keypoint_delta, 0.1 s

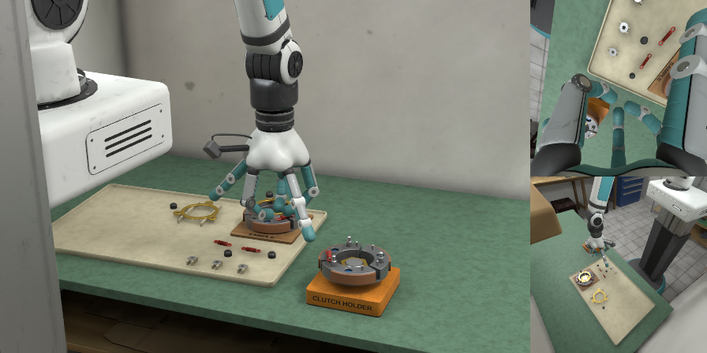R 5 574 1291, 0 100 -1, 75 1 67, 17, tips 0 -16 132, 112 -36 130, 10 13 133, -10 13 133, -112 -36 130. Base. Camera 667, -1 37 93, 100 2 0

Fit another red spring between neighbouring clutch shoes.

R472515531507500496493500508t500501500i501499499m500500500r500500500l498499498 B500500500
